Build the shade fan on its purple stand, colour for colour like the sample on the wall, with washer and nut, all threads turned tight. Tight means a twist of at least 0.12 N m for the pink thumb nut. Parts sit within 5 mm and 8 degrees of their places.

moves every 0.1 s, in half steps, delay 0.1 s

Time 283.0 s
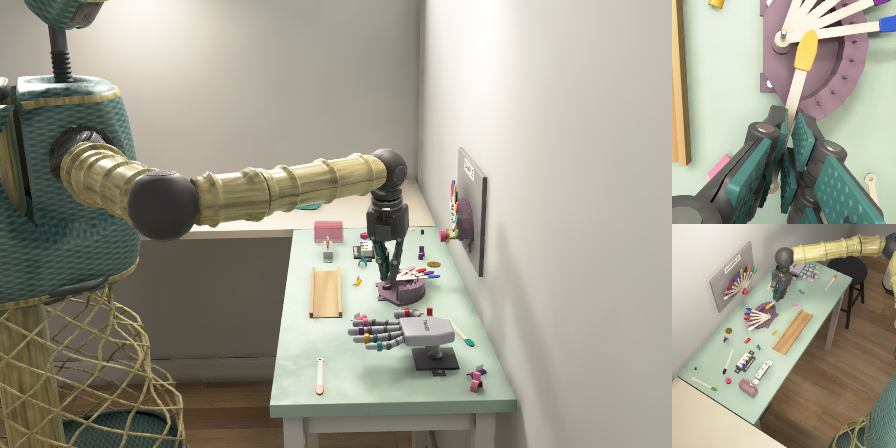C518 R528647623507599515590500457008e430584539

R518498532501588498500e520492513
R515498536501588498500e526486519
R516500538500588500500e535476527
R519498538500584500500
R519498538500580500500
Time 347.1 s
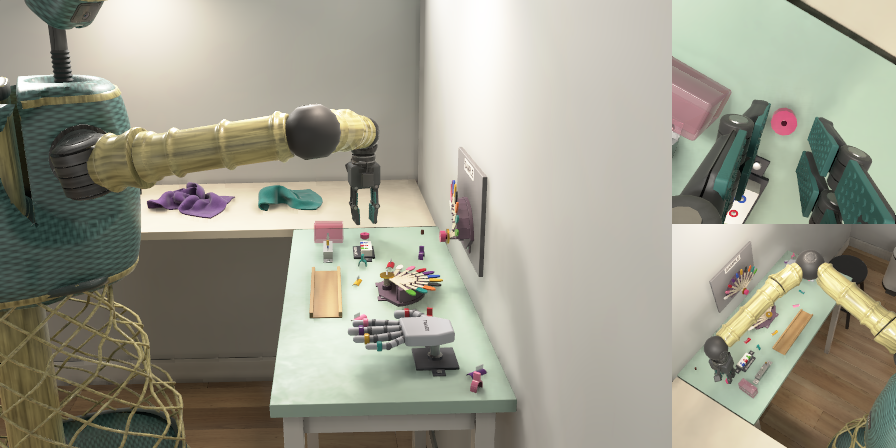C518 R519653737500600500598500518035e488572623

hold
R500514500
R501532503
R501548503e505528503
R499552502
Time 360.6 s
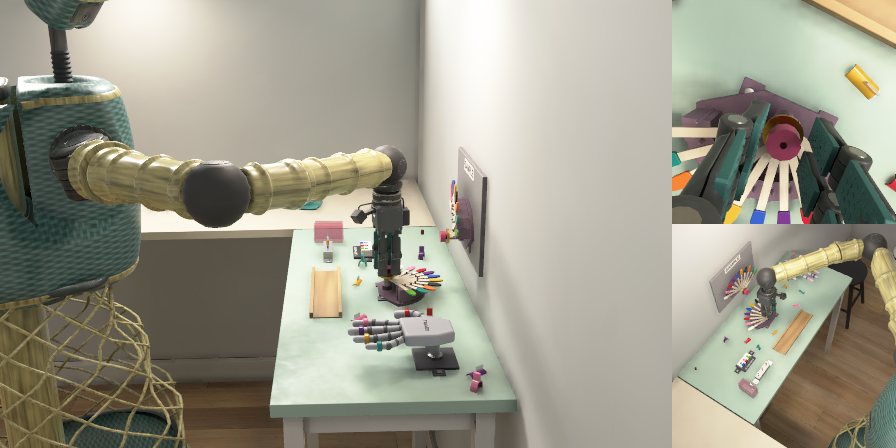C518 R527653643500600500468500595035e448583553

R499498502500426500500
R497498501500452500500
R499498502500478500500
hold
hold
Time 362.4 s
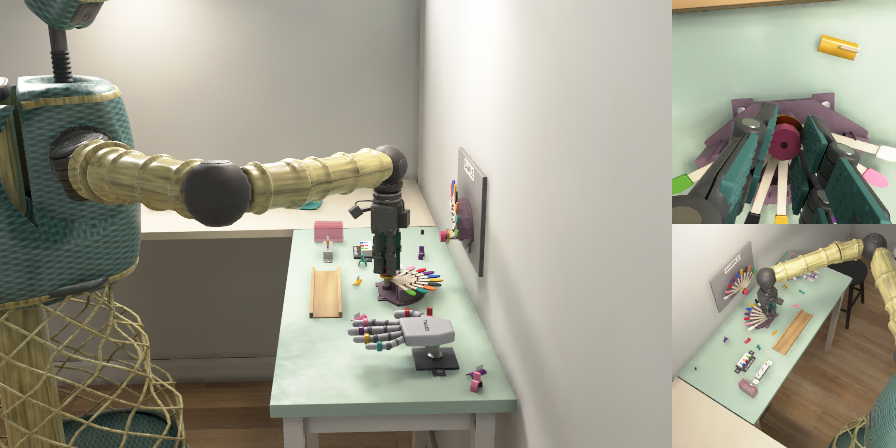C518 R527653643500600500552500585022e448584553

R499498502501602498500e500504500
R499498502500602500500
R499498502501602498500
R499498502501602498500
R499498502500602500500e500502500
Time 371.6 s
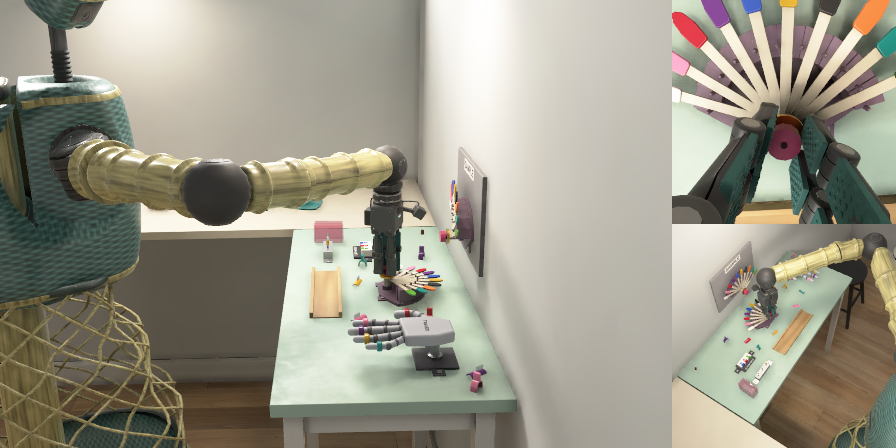C518 R527653643500600500448500415022e448582553

R500498500500602500500
R500498500500602500500
R500498500500602500500e500500500
R500498500498602499500
R498498499498594499500
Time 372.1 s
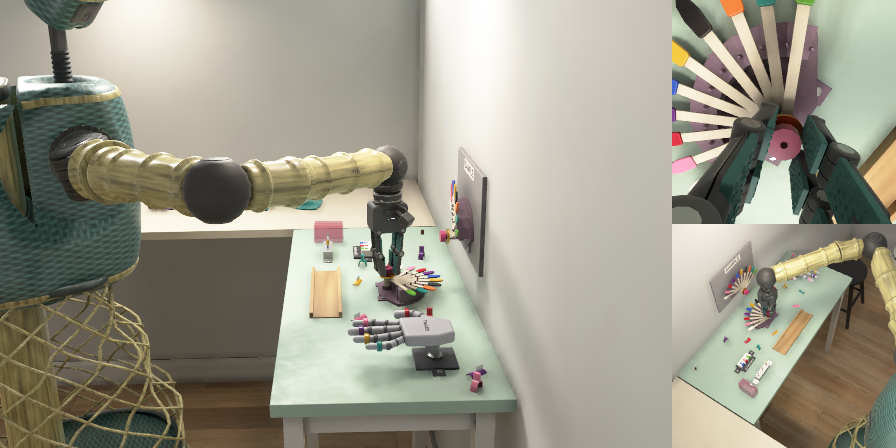C518 R527653643500600500400500493022e448583553

R498498499500574500500
R498498499500550500500
hold
R500498500498506499500
hold
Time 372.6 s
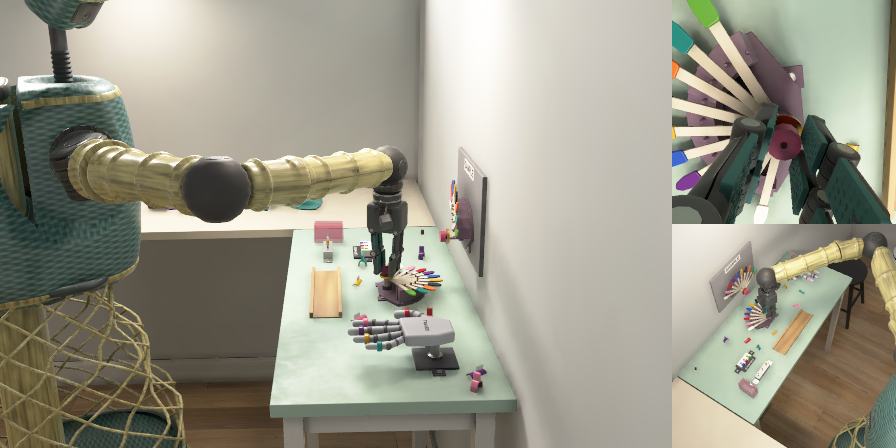C518 R527653643500600500408499540022e448582553

hold
R498498499500478500513e498510496
R498498499500452500500
R499498502498426499500
R500498504498408499500
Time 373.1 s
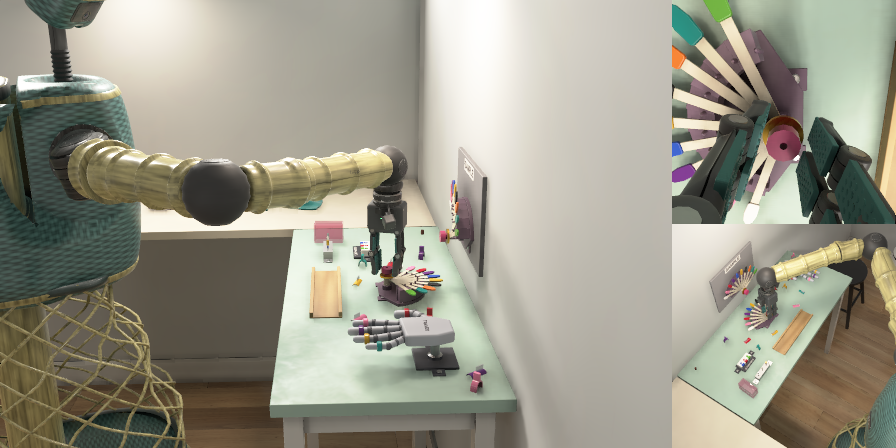C518 R527653642500600500402499518035e448583553

R499498502500400500500
R498500499500398500500e500508500
R498500499500398500500
R499500502500398500500
R501496503500398500500
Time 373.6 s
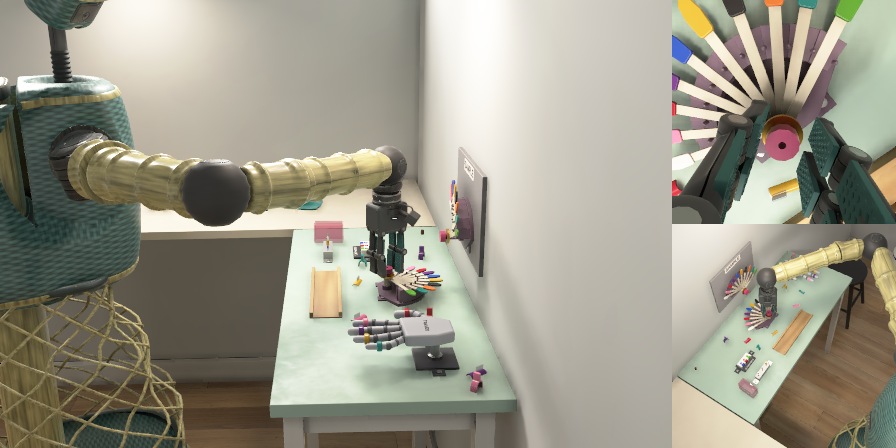C518 R527653643500600500427500432035e448583553

R499498502500398500500e500500500
R499500502500398500500
R499500502500398500500e502506501
R499498502498398499500
R497500501498396499500
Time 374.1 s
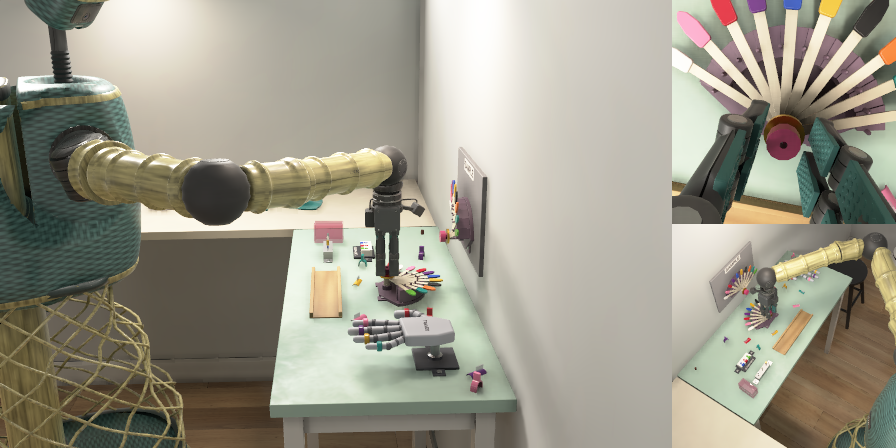C518 R527653643500600500513500401035e448583553

R499498502500398500500
R499498502499400502500e502504501
R500500500499400502500
R500500500500398500500
R499498502501398498500
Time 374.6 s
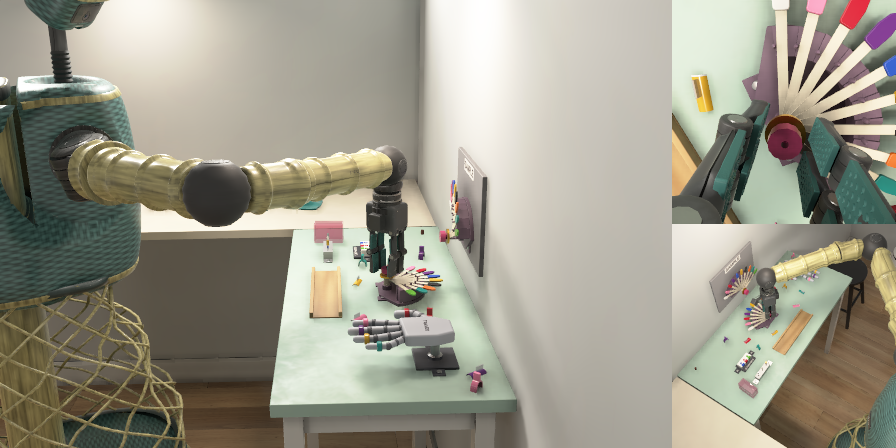C518 R527653643499600500588501453035e448583553

R499498502500398500500e502504501
R499498502500396500500
R499500502500398500500
R499500502500400500500e502506501
R499498502500398500500
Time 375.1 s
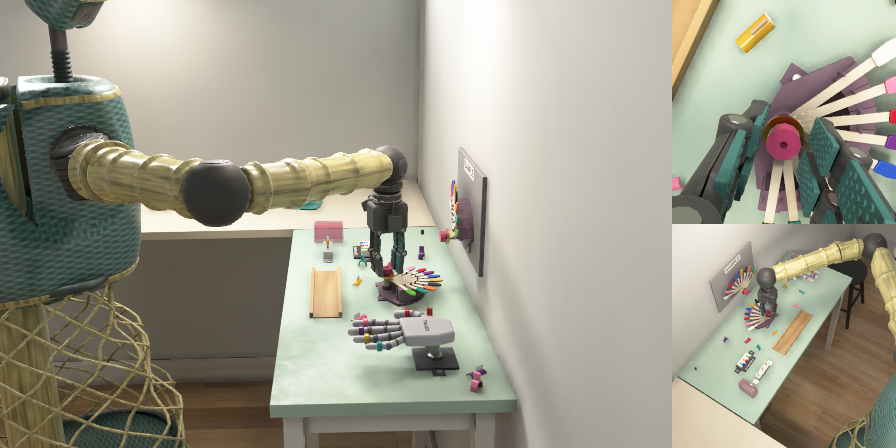C518 R527653643500600500590500545035e448584553

R500500500500398500500
R500498500500398500500
R499498502498398499500
R499498502500398500500e500506500
R499498502500398500500
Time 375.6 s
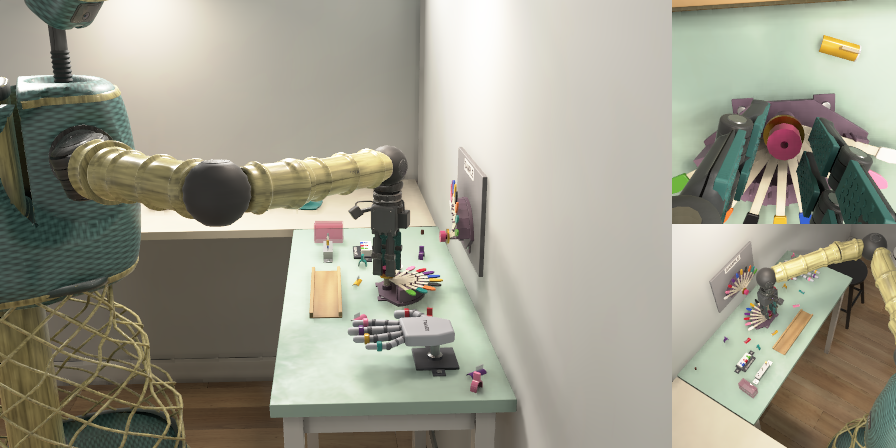C518 R527653643500600500516500599035e448584553

R500500500500398500500
R499498502500408500465
R499498502500424500500
R499498502500450500500
R500500500500478500500e499510497
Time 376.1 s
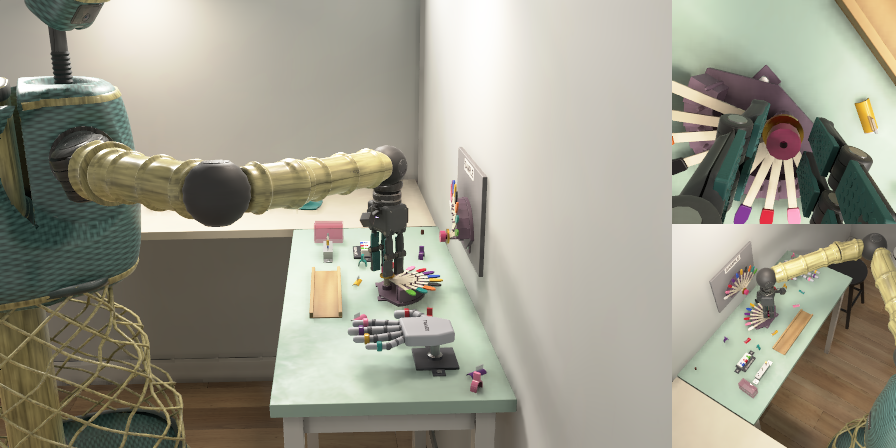C518 R527653643500600500439500579035e448583553

R499500502500494500500
hold
hold
hold
hold
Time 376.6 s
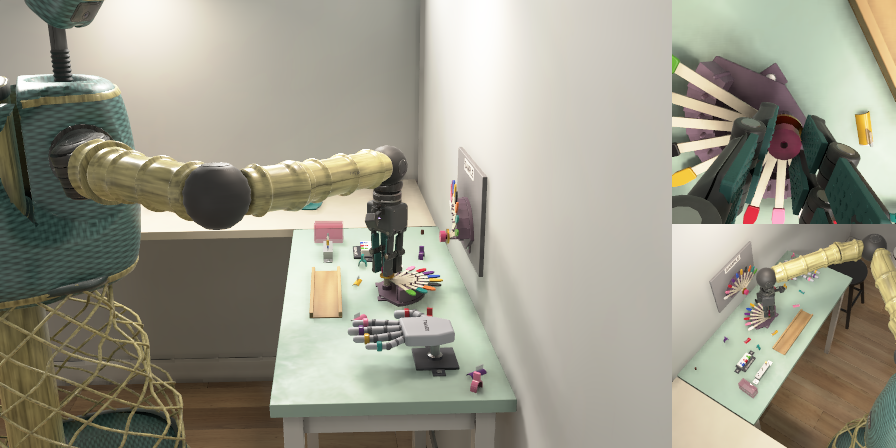C518 R527653643500600500435500576022e448585553

R499500502500522500500
R499500502500548500500
R499500502500574500500
R499500502500592500500
R499500502500600500500
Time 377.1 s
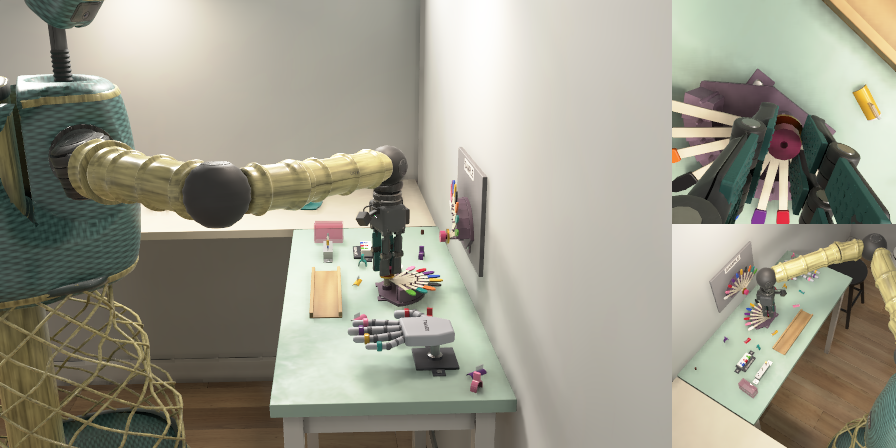C518 R527653643500600500480500598022e448584553

R499500502500600500500e500506500
R499500502500602500500
R499500502500604500500
R499500502498602499500
R499500502498602499500
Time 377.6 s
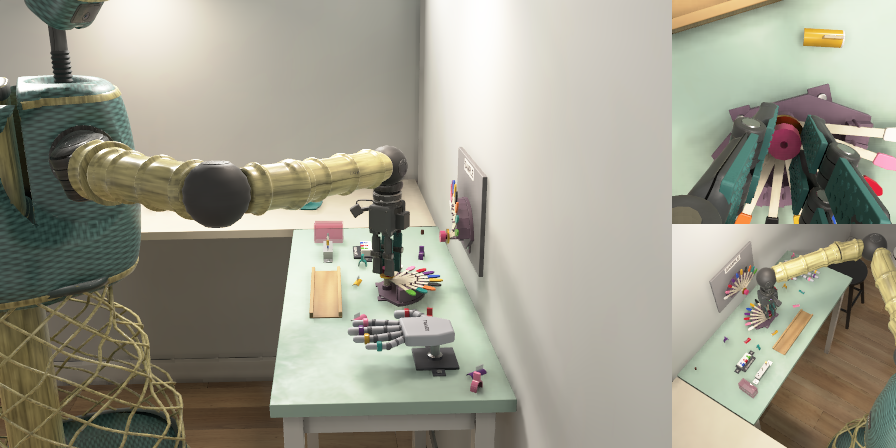C518 R527653643500600500568500574022e448583553

R499500502500602500500e502506501
R499500502500602500500
R499500502500602500500
R499500502500602500500
R499500502500602500500e500500500
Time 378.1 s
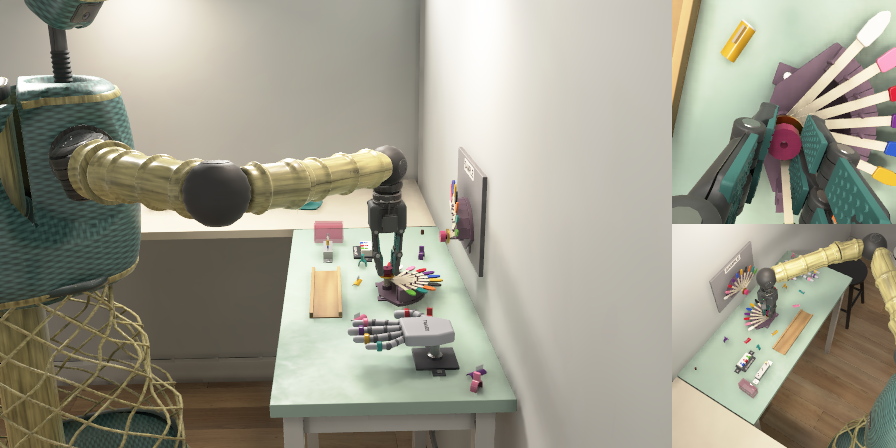C518 R527653643500600500599500488022e448583553

R499500502500602500500
R499498502500602500500
R499498502500602500500e500500500
R499500502500602500500
R499500502500602500500
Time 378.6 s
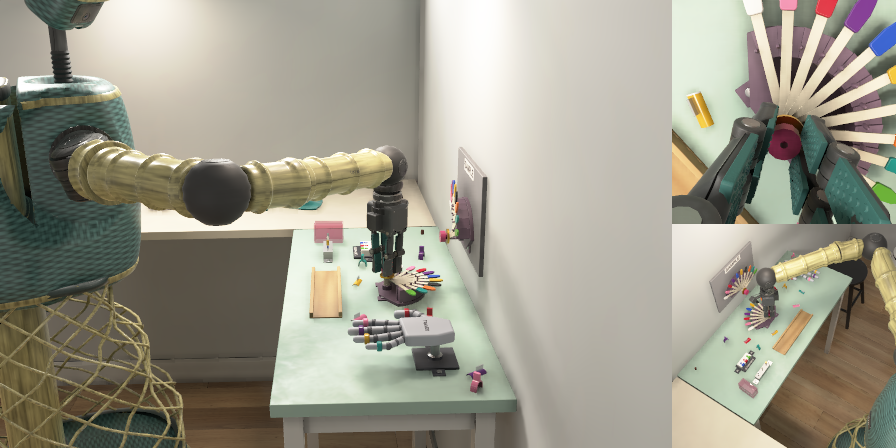C518 R527653643500600500548500412022e448583553

R499498502500602500500e500500500
R500498500500602500500
R500498500498602499500e498504496
R499498502498602499500
R499498502500602500500
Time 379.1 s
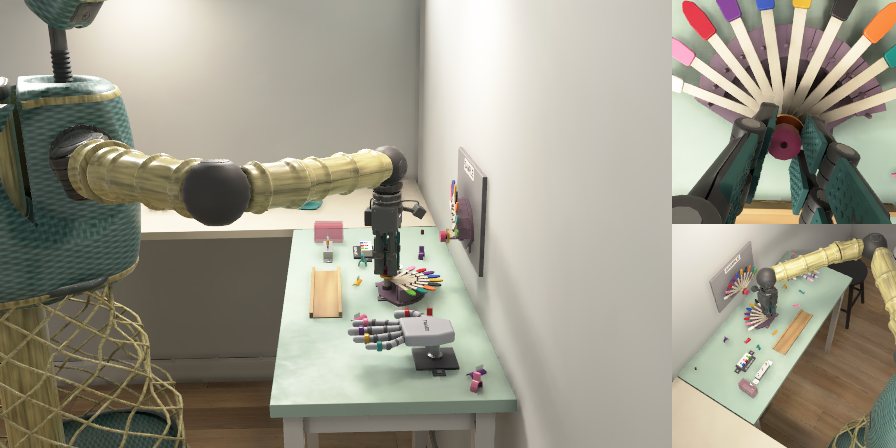C518 R527653643500600500456500410022e448583553

R500498500500602500500
R500498500500602500500e498500499
R500498500500602500500
R500498500500602500500
R500498500500604500500e500500500
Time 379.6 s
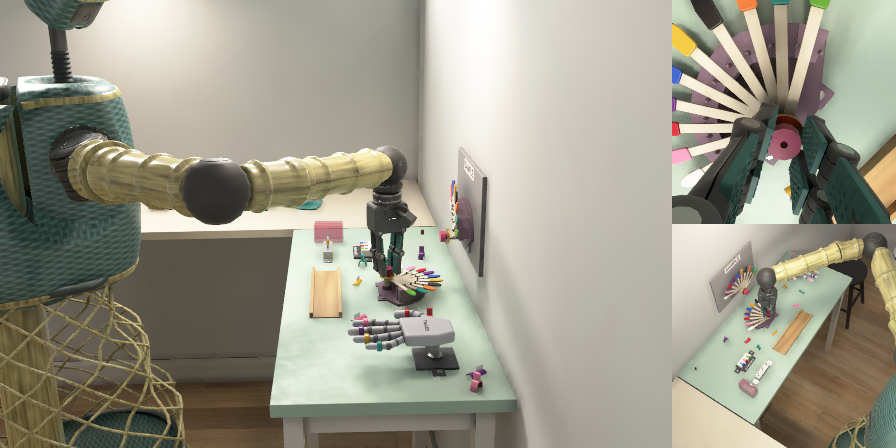C518 R527653643500600500401500483022e448582553

R500498500500594500500
R500498500500574500500
R500498500500548500500
R500498500500522500500
hold
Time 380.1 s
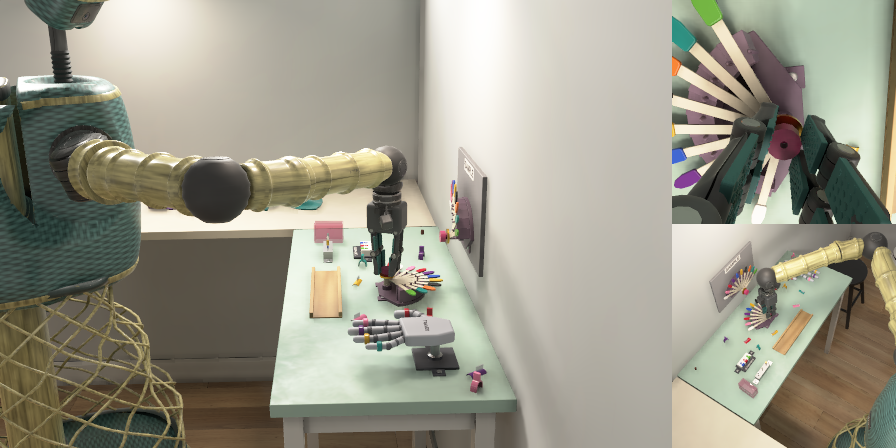C518 R527653643500600500408500540022e448582553

hold
R500498500500478500513e502506501
R500498500500452500500
R498498499500426500500
R497500501499408502500
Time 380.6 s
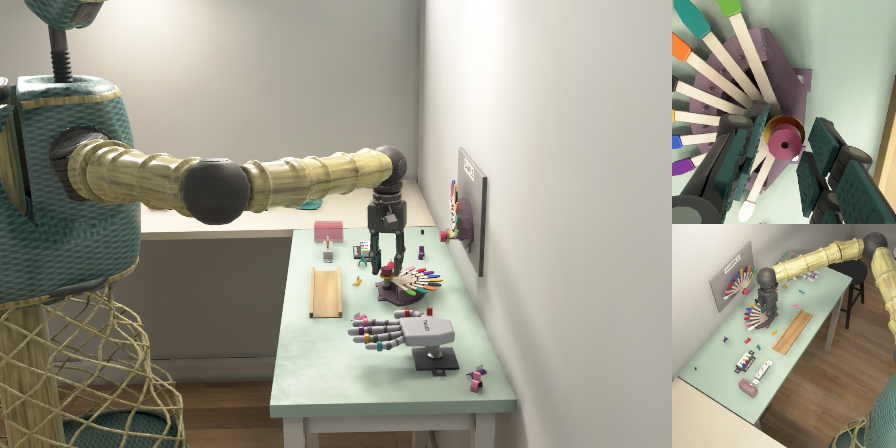C518 R527653643500600500400500510035e448582553

R498500503499400502500e502502501
R501498503500398500500
R500500500500398500500
R498498499500398500500e500502500
R499498502500396500500
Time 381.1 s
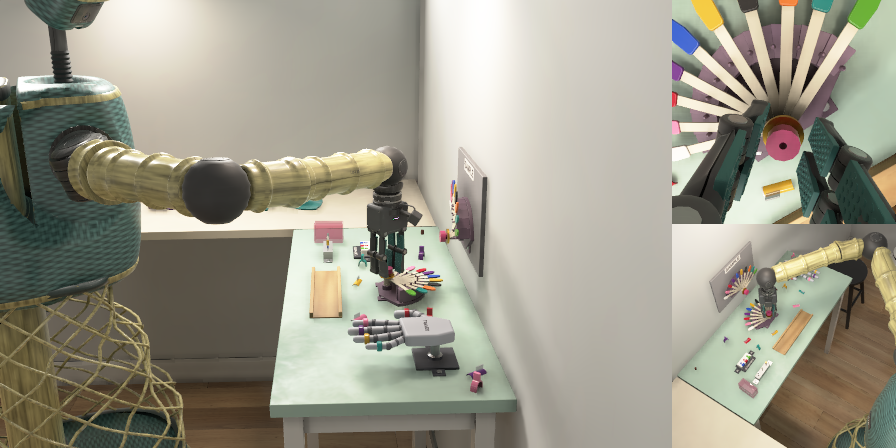C518 R527653643500600500433500425035e448583553

R499500502500396500500
R499500502500398500500e502504501
R499498502500400500500
R499498502500400500500
R499498502500398500500e500502500
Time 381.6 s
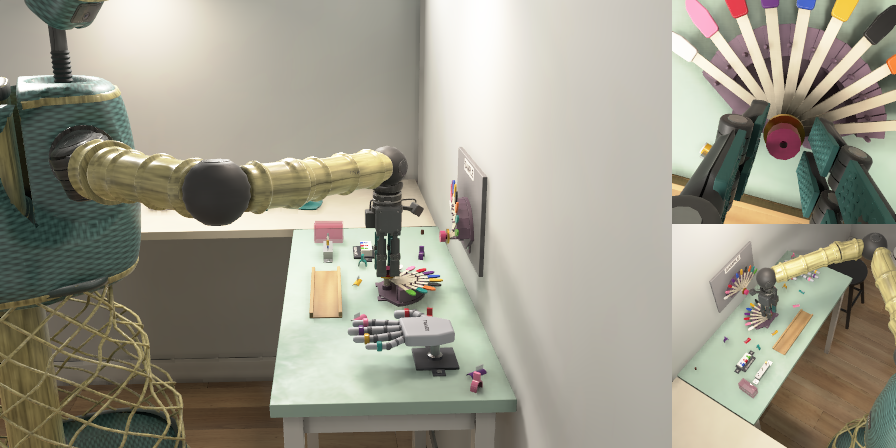C518 R527653643500600500522500403035e448583553

R499500502498398499500
R500500500500398500500
R499498502500398500500e500502500
R497500501500398500500
R499500502500398500500
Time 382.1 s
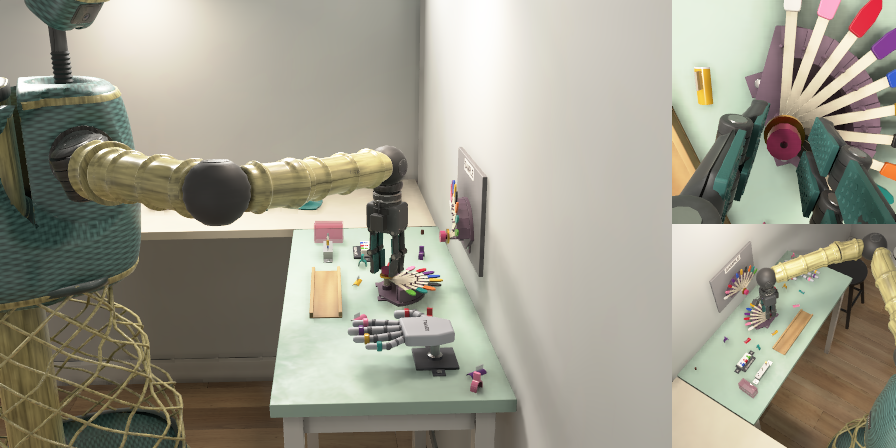C518 R527653643500600500592500462035e448583553

R502498501500398500500e502502501
R499498502500398500500
R497500501500398500500
R499498502500398500500e500502500
R499498502500398500500
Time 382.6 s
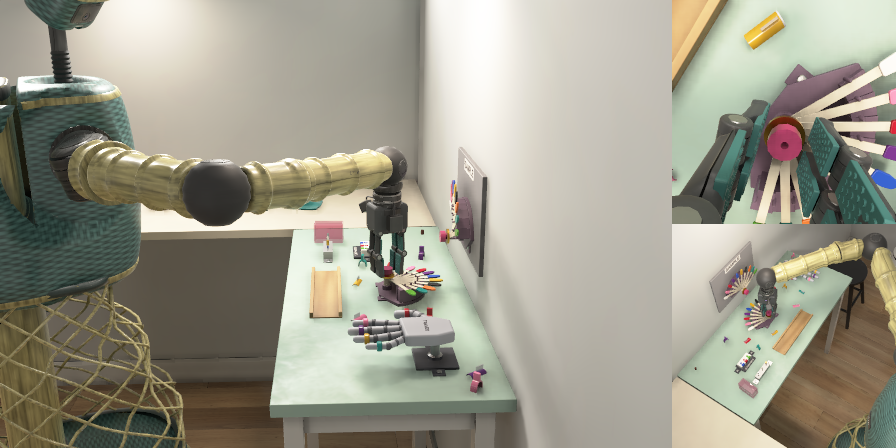C518 R527653643500600500585500553035e448584553

R500498500500398500500
R500498500500398500500e498504496
R499498502500398500500
R499500502500398500500
R501498503500398500500
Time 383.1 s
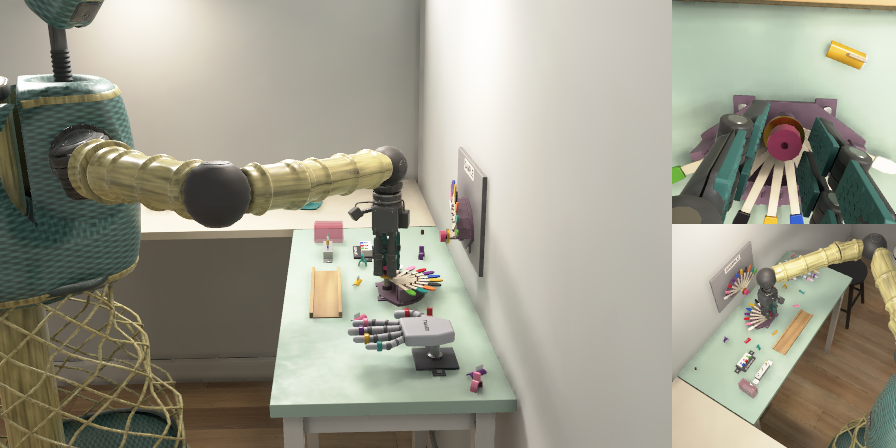C518 R527653643500600500506500600035e448584553

R499498502500398500500e500502500
R499500502500408500465
R498500499500426500500
R500498500500450500500
R499498502500478500500
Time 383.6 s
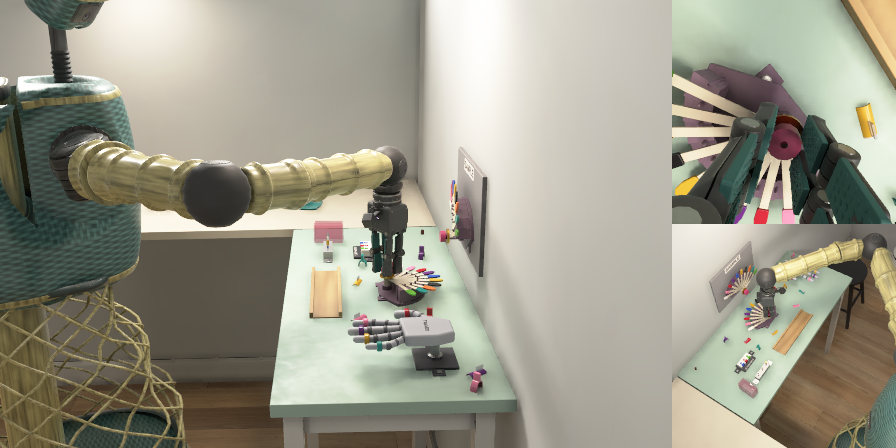C518 R527653643500600500437500577023e448584553

R499498502500494500500
hold
hold
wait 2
R499498502500522500500e500504500
R499498502500548500500
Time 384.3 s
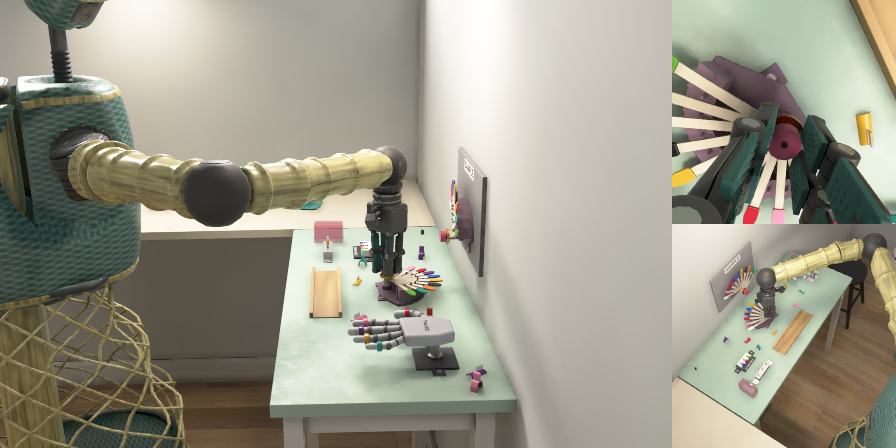C518 R527653643500600500439500579023e448584553

R499498502500574500500
R499498502500592500500e502500501
R499498502500600500500
R499498502500602500500
R499498502500602500500e500502500
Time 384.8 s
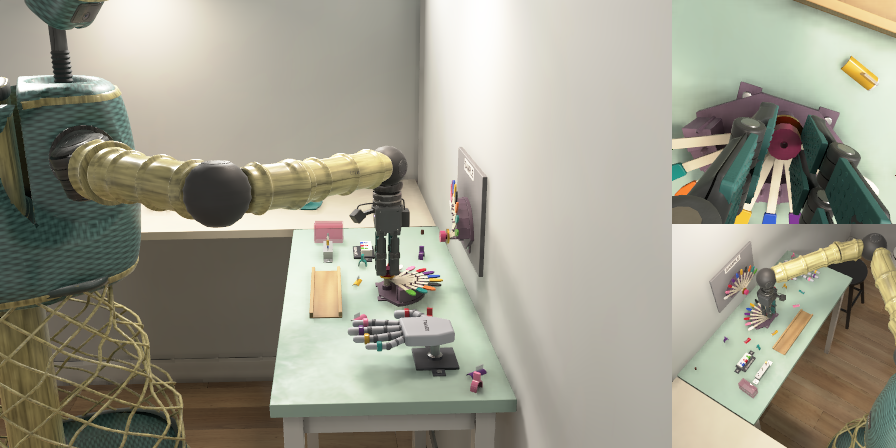C518 R527653643500600500518500598022e448583553

R499498502500602500500
R499498502501602498500
R499498502501602498500e500502500
R499498502500602500500
R499498502500600500500
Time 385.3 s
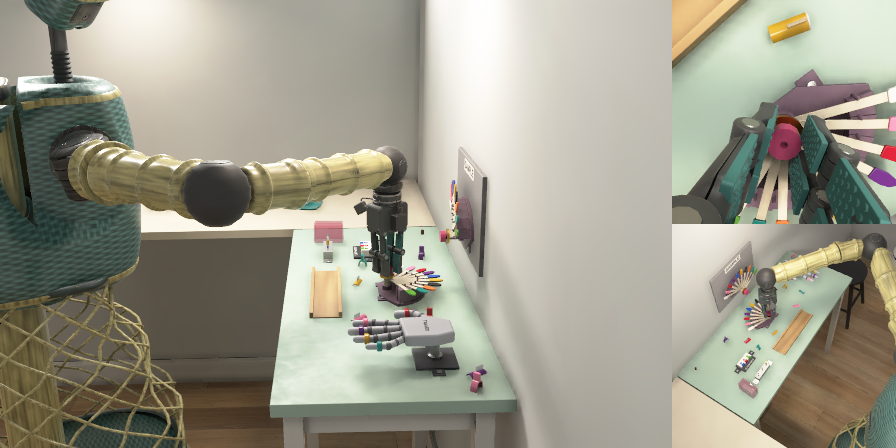C518 R527653643500600500590500543022e448584553

R499498502501602498500
R499498502501602498500e500504500
R499498502500604500500
R499498502501602498500
R499498502501602498500e498500499
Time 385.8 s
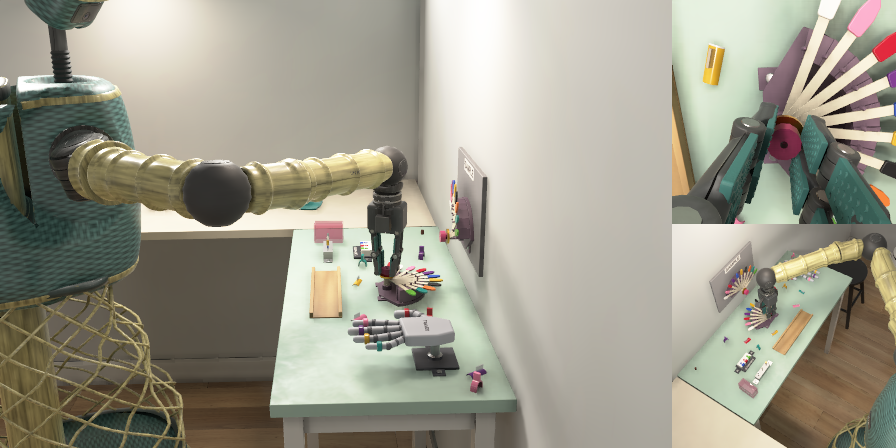C518 R527653643500600500588500452022e448583553

R499498502500602500500
R499498502500602500500
R499498502500602500500e500500500
R499498502500602500500
R500498500500602500500e500502500
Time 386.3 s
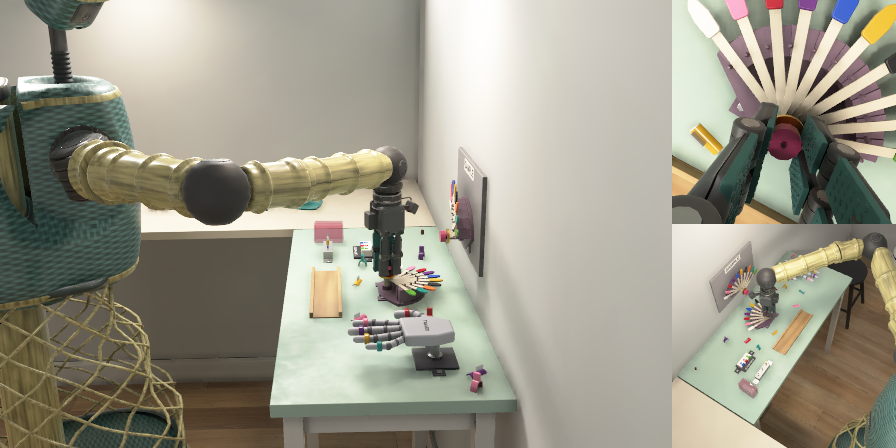C518 R527653643500600500512500401022e448583553

R500498500500602500500
R500498500500604500500
R500498500500602500500e500500500
R500498500500602500500
R500498500501602498500
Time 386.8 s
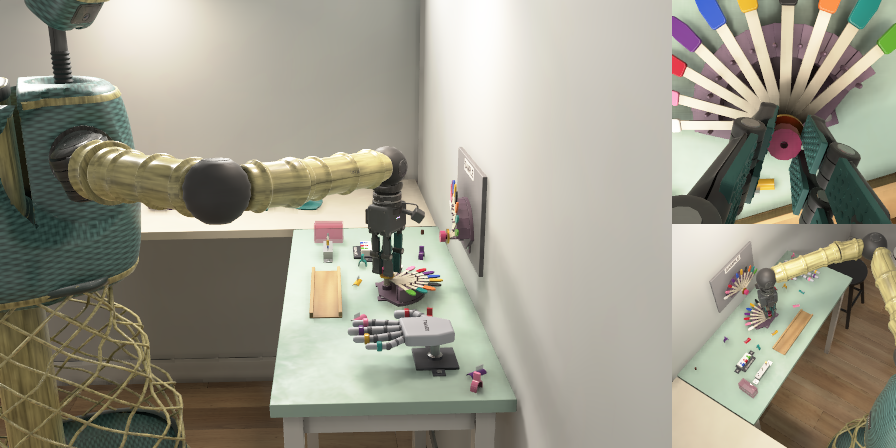C518 R527653643500600500426500433022e448583553

R500498500501602498500e500502500
R500498500500602500500
R500498500500604500500
R498498499498594499500e500502500
R498498499498574499500
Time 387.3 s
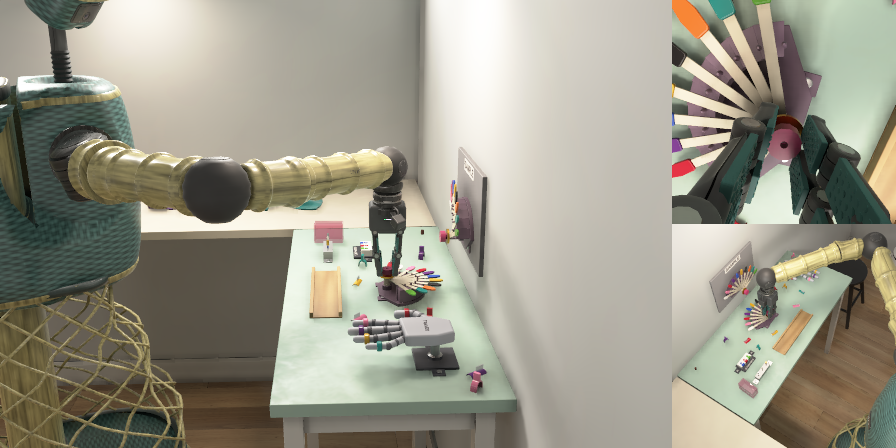C518 R527653643500600500402500519022e448583553

R498498499500548500500
R498498499500522500500
hold
hold
R498498499500478500512
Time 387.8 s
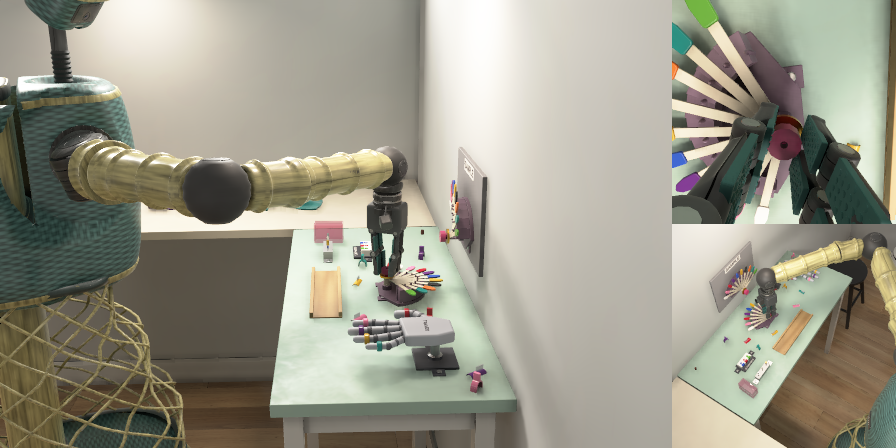C518 R527653643500600500409500541022e448583553

R498498499500452500500
R500498500500426500500
R499498502498410499500e502504501
R499498502498404499500
R499500502500404500500
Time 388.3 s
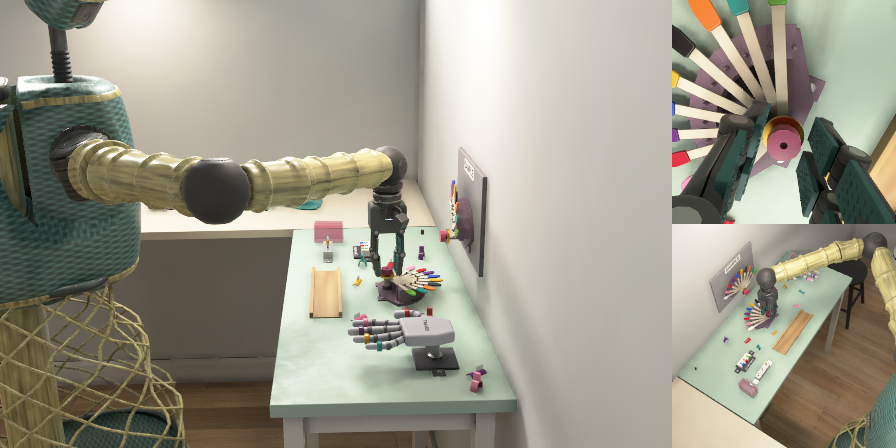C518 R527653643500600500403500475035e448583553

R499500502500402500500e500502500
R499500502500402500500
R499500502500402500500
R499498502500402500500e500502500
R499498502500402500500
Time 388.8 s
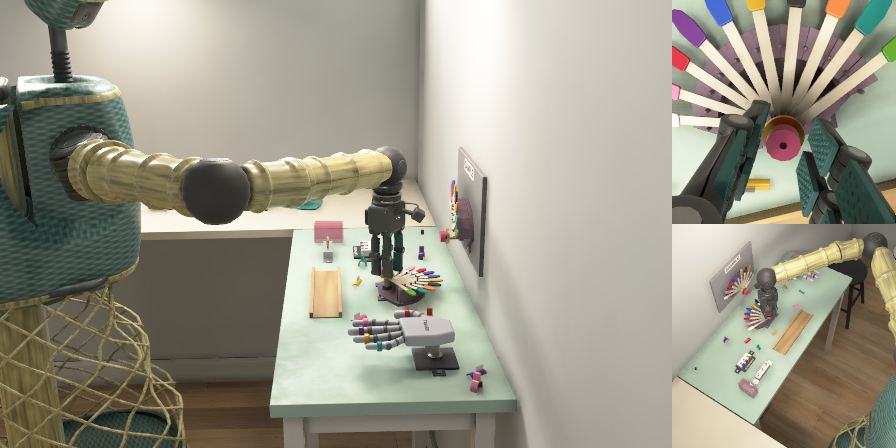C518 R527653643500600500461500408035e448583553

R499500502499406502466
R499500502500420500500e502504501
R499498502500440500500
R500498500500468500500
R500498500500490500500
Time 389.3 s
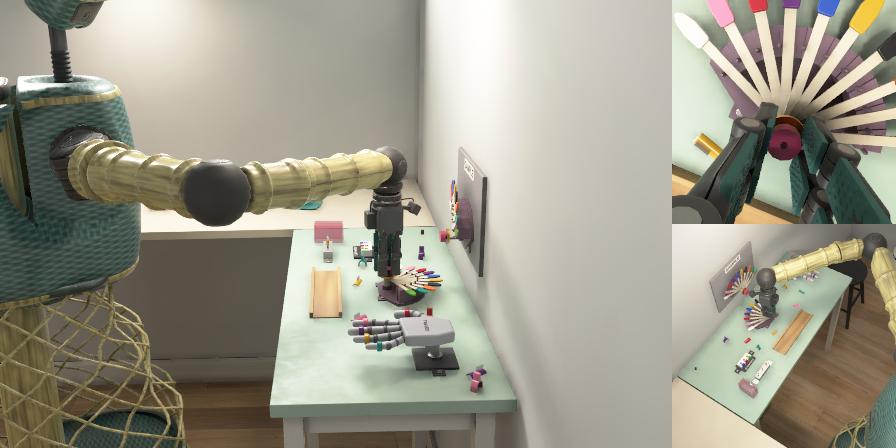C518 R527653643500600500523500403023e448583553

hold
hold
R499498502500522500500
R499498502500548500500
R500498500500572500500
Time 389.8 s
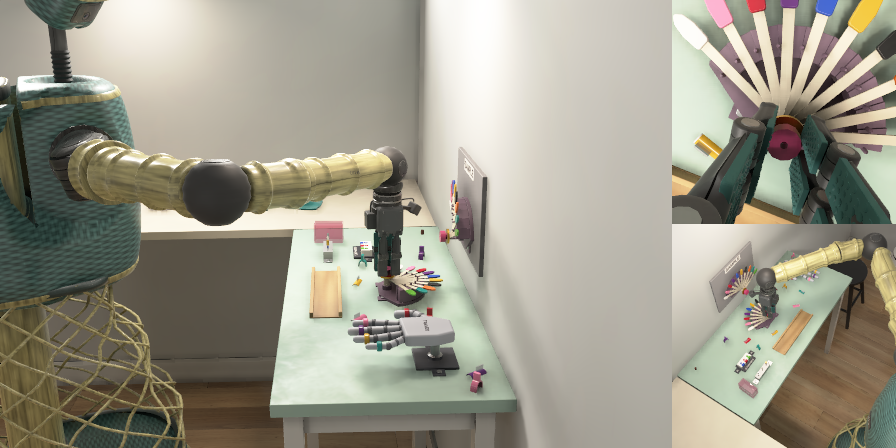C518 R527653643500600500507500400023e448583553

R500498500500588500500e500502500
R500498500500596500500
R498498499498598499500
R500498500498598499500e500500500
R500500500500600500500
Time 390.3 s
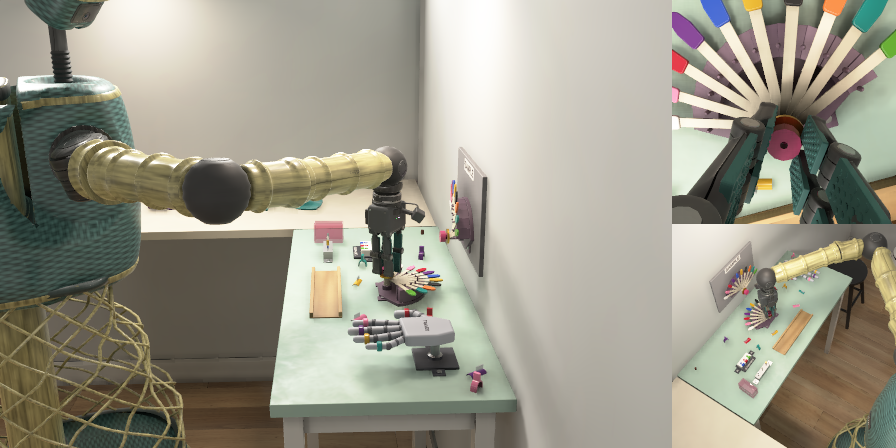C518 R527653643500600500429500429023e448583553

R500500500500602500500
R498500499500600500500e500500500
R500500500501582498500
R498500499501564498500
R498500499500538500500
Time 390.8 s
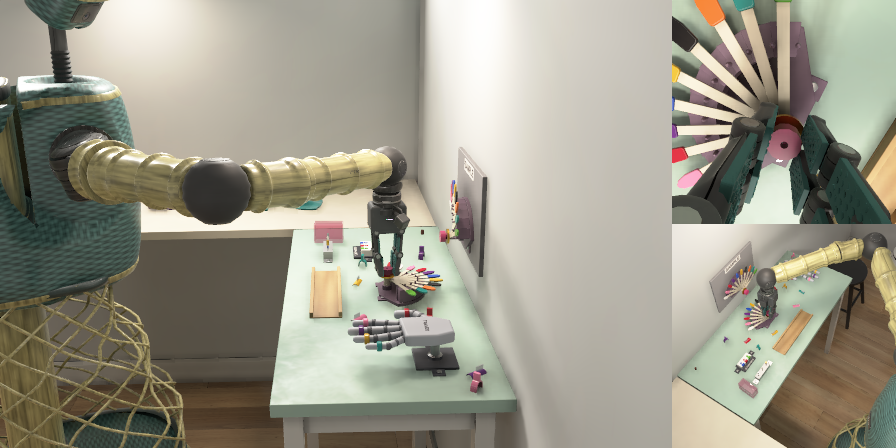C518 R527653643500600500400500499023e448583553

hold
hold
R500498500500520500500
R500498500500536500500
R500498500500530500500
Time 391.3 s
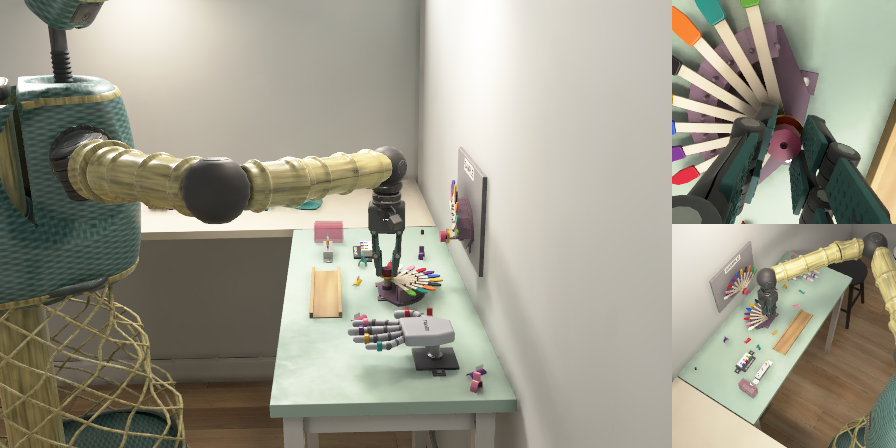C518 R527653643500600500402500517023e448582553

hold
hold
R500498500500504500518
hold
hold
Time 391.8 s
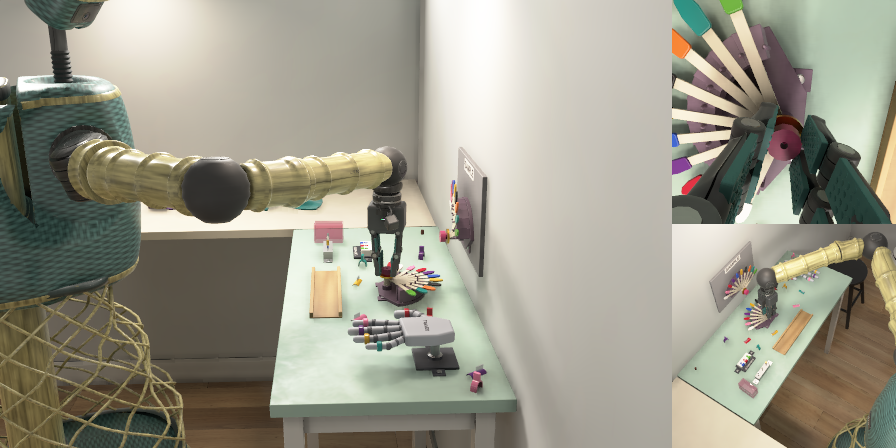C518 R527653643500600501403500523038e448582553

R499500502
R499496502498500499500
R497482501e500504500
R497460501
R496428500500498500500
